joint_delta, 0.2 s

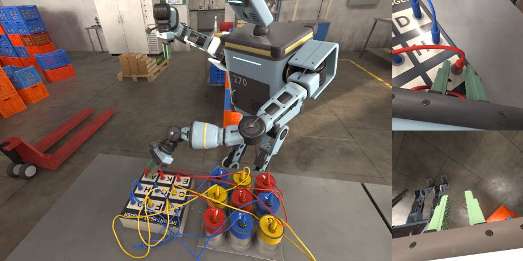R joints 143 75 -94 115 115 -115 46, 329 -386 438, 0 0 -100, 0 -100 0, 26. L joints 74 2 -73 55 15 -56 64, 688 12 86, 74 -2 -67, -2 -100 1, 26. Torso joints 491. Base. Camera 820 614 710, -44 -68 -58, -82 57 -4

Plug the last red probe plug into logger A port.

R498500499500499501500500 L501501501503506495495500 B500500500
